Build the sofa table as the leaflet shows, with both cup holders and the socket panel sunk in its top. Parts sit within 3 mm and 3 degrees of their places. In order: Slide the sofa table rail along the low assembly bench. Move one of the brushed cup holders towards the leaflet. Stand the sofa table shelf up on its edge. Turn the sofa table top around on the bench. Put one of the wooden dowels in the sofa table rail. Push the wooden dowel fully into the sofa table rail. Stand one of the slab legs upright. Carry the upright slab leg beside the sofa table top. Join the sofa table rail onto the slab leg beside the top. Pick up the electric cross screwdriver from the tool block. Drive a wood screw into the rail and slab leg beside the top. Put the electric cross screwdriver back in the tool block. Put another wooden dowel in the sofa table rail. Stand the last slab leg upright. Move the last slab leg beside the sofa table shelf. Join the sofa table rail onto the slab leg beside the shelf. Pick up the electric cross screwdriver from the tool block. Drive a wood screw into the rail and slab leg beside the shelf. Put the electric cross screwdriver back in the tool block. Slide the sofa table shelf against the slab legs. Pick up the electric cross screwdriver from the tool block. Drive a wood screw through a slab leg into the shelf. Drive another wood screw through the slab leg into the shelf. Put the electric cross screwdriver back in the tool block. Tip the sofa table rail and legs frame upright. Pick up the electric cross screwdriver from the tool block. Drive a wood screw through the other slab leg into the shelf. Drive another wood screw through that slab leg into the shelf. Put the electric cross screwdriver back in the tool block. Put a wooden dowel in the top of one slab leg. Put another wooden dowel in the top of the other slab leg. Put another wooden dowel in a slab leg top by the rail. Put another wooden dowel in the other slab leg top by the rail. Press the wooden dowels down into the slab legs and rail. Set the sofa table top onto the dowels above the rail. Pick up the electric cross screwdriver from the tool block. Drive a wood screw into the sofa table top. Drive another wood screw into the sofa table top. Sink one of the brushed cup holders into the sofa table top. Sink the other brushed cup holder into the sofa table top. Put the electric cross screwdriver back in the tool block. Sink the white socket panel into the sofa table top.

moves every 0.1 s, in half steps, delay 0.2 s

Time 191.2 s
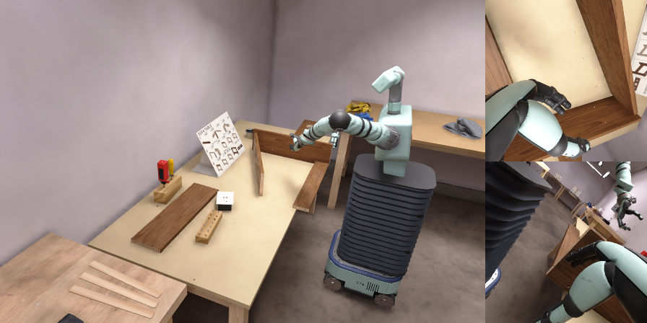C528 R662739765500595469455473415081t513490603i518589604m503590605e738717782 L573696693472502596497400501048t513491604i518430605m503430606e608628598

L477478499e499506497
L490488499
hold
hold
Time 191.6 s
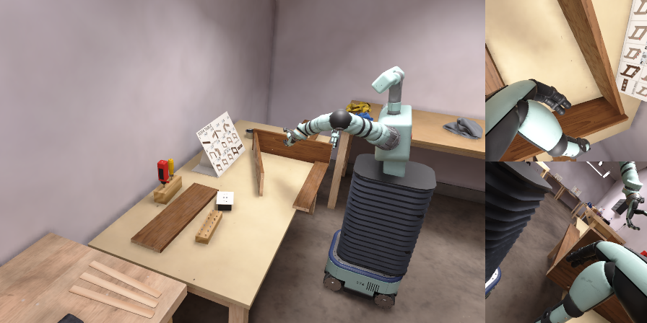C528 R662739765500595469455473415081t513490603i518589604m503590605e738717782 L565691693471502596497400501048t513491604i518430605m503430606e609627598

L503496499
hold
L504498499500502500500
L517500507499510504500
L537504521495526509500
L565508534491546516500
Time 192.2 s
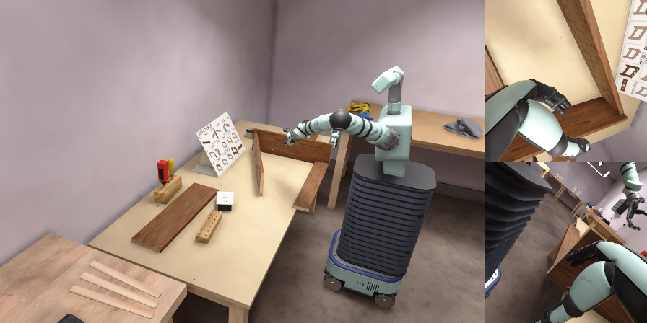C528 R662739765500595469455473415081t513490603i518589604m503590605e738717782 L565690693472502596497400501048t513491604i518430605m503430606e609627597

L588512539488564525500e484534505
L605516534484578535500e481548500
L610516523485588546500e481552500
Re497500501 L604518509486596556500e481560500
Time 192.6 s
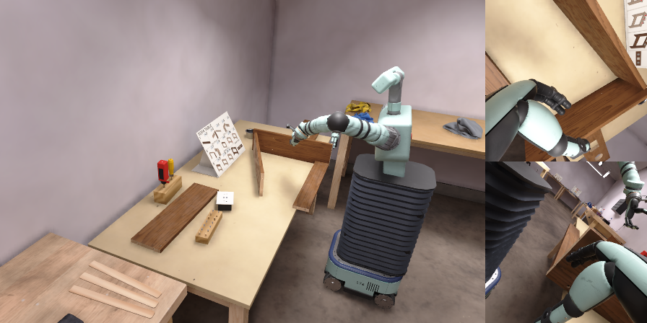C528 R662739765500595469455473415081t513490603i518589604m503590605e738717782 L580693700504507600511401506048t513491604i518430605m503430606e607631598

L583518495487598567500e483566501
L552516481489592579500e488572492
L516512471489582587500e492574491
L478504465487568592500e497574489
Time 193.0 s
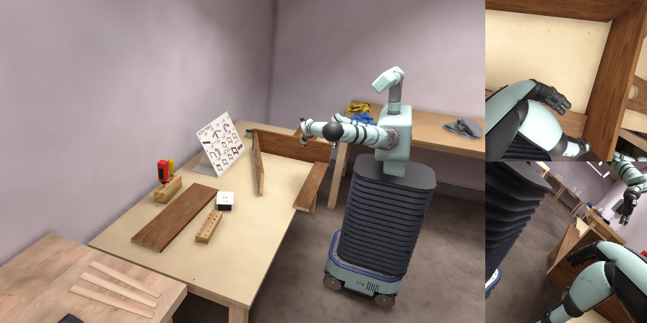C528 R662739765500595469455473415081t513490603i518589604m503590605e738717782 L601698703555528578547412498048t513491604i518430605m503430606e603643598

L447490462486552594500e503572484
L424474456485536592500e507566483
L410462448482520587500e511560480
L410454439479506577500e512552481
